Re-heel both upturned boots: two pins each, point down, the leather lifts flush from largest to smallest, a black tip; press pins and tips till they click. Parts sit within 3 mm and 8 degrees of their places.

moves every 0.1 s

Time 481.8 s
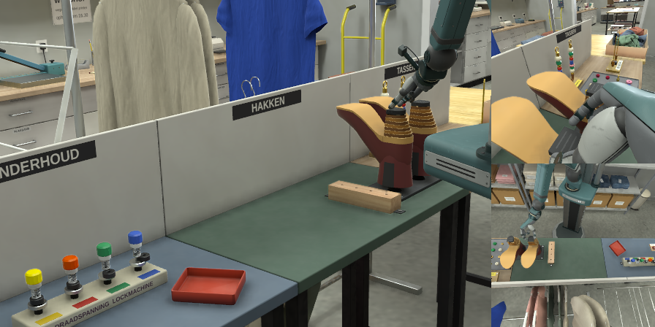C516 R602596713440573533556508583030t515514624i515575626m507544568e629486620

Rt500501500i500504500m500500502
Ri500503500m500500504
Rm500500505
Rt500507500i500493500m499500504
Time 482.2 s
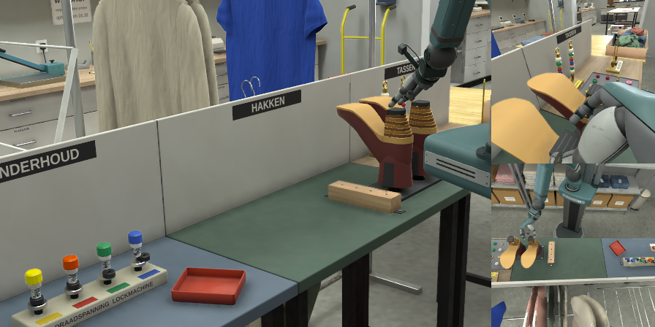C516 R602595713440573532556508583031t515515624i515578626m507543573e629485619

R500500499499498497500t500512500i500488500
R500500499498495494500t500512500i500488500
R499499500498492490500t500509500i500494500
R499499500498489487500t500503500i500497500
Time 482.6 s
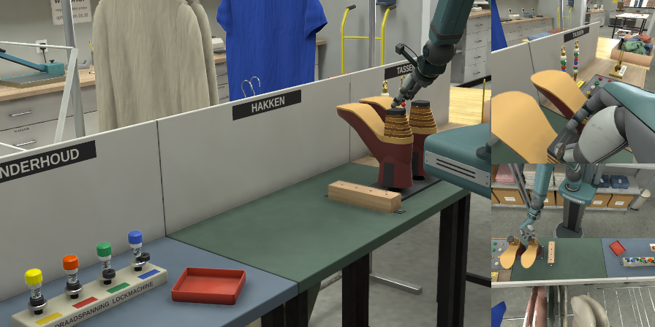C516 R602595712446580525548505587012t515527624i515566626m506543574e629485619

R500500499499489488500t500498500i500498499
R500500499500491490500t500502499i501494498
Rt500501500i500499500
R499500500500498498500t500504499i500496499
